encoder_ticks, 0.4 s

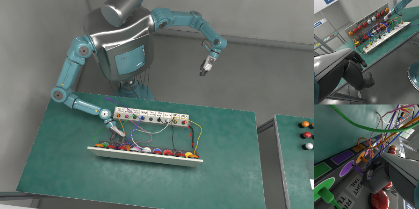R joints 27 51 -54 104 -24 -42 -1, 548 -317 89, 74 -59 -33, 57 81 -17, 0, tips 19 39 107, 19 51 108, 7 45 62. L joints -7 66 18 104 100 -76 -30, 371 401 189, -17 -20 -97, -77 64 0, 10, tips 18 -29 106, 18 -65 107, 6 -44 74. Torso joints 352. Base. Camera 867 -257 1293, -35 23 -91, 49 87 3
2350,2628,1437,3232,1770,1569,2038,0,19,39,107,19,51,108,7,45,62,1973,2798,2258,3236,3182,1178,1708,10,18,-29,106,18,-65,107,6,-44,74,352,0,0,2048

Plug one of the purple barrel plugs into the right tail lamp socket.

2338,2611,1438,3197,1747,1591,2056,0,22,65,87,25,29,88,7,45,62,1982,2801,2249,3235,3183,1180,1711,10,18,-29,106,18,-65,107,6,-44,74,351,0,0,2048
